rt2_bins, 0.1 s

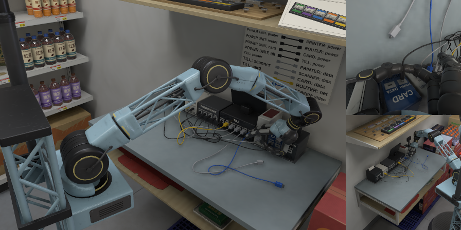R 863 -77 43, -16 46 -87, -30 82 49, 0, tips 0 -13 159, 30 95 176, 0 7 161, -30 95 176. Base. Camera -126 -818 851, 47 73 -49, 85 -53 2

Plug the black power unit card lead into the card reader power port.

0 128 128 129 129 126 129 255 128 128 128 128 128 128 128 128 128 128 128 128 128 128 128
